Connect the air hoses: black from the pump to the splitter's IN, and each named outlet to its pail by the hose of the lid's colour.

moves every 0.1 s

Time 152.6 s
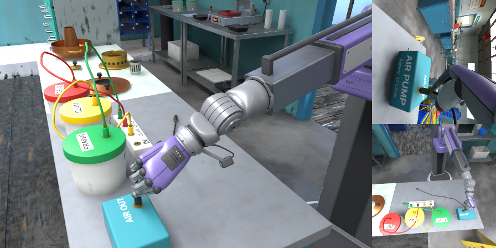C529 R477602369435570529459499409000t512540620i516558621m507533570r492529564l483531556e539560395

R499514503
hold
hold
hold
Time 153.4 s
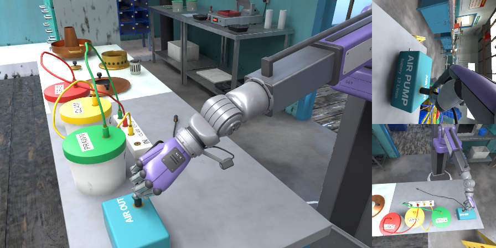C529 R477603369435570529459499409000t512540620i516558621m507533572r492529565l483531557e539560395

R501498501t503486502i499511502m499503512r500501506l500501511
R501497501t502485502i498513502r500501503
R500496501t500492501i499507501m500502506r500501503l500501505
R501496500t500498500i500502500r500501503l500501502
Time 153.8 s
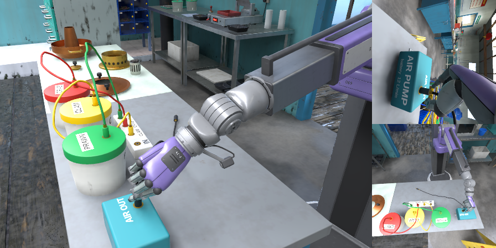C529 R477602369436571529459500409013t515525622i515570623m506536585r492530575l482531568e539559395

R507496498i500499500r500501503l500501502
R515495495l500501502
R525493490
R533490489
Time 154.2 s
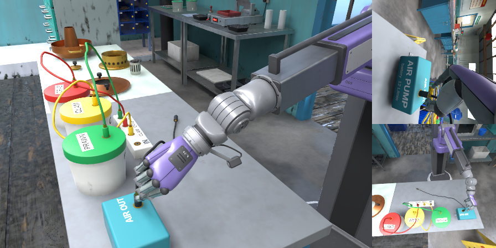C529 R482600366436571529459500409012t515526622i515569623m507536587r492532578l481532570e543558393

R539483496
R539478510
R532482532
R523492550
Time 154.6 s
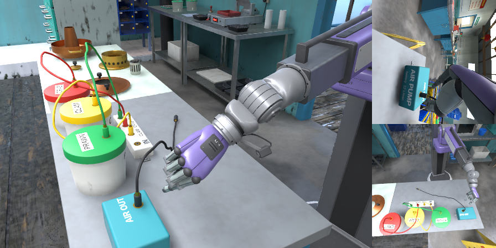C529 R495594367435571529459500409012t515526622i515569623m507536587r492532578l481532571e557552397

R514501560
R508506562500502500500
R504508562501507500500
R502510561501512500500
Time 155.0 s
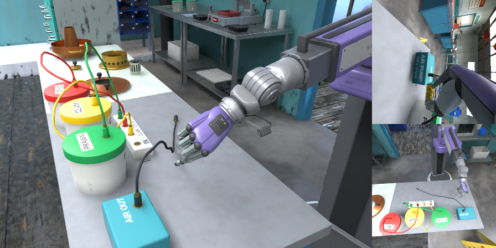C529 R501595392436571531457500410012t515526622i515569623m507536587r492532578l481532571e563553417

R500511561502516501500
R499511560502518501500
R497512560502519501500
R496511559502519501500
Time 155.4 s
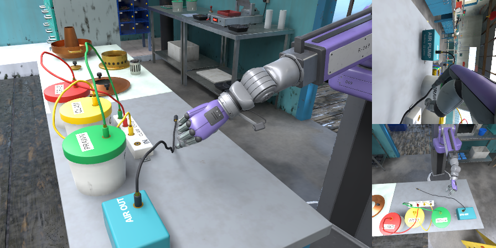C529 R501600416444569545438501422012t515526622i515569623m507536587r492532578l481532571e566557428

R495512559502519501500
R494512560502520501500
R494512560503520501500
R493513560503519501500
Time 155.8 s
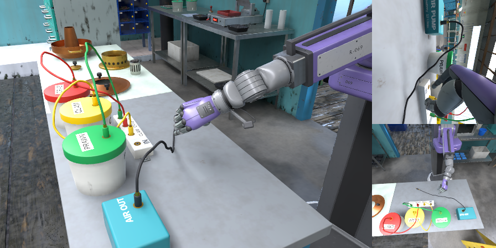C529 R499604436455568557422501437012t515526622i515569623m507536587r492532578l481532571e564561438

R492513560503519502500
R491513559502519502500
R491513559502520501500
R491513560502520501500
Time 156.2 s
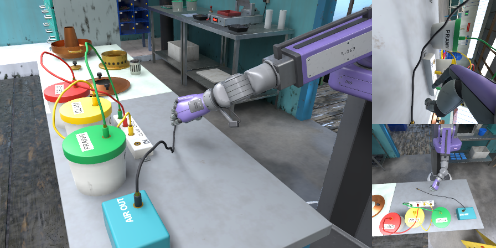C529 R497610462471566570408502461012t515526622i515569623m507536587r492532578l481532571e559566448

R490514561502520501500
R490514560502519501500
R490515558503519501500
R490515555503518501500
